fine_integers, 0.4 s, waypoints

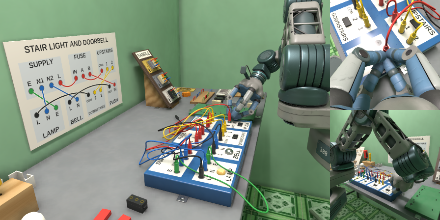R 255 -351 67, 69 33 -65, -11 -84 -54, 0, tips 0 -9 158, 15 0 160, 0 6 155, -10 0 157. Base. Camera 651 449 396, -16 -93 -33, -98 18 -5
25475,-35086,6676,-24497,4249,-9326,0,0,-908,15763,1482,0,15967,0,568,15535,-995,0,15722,0,0,0

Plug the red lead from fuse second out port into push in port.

26170,-34931,6833,-26574,4984,-7100,2771,0,-2631,15771,2533,0,15764,0,2291,15771,-2288,0,15779,1,0,1
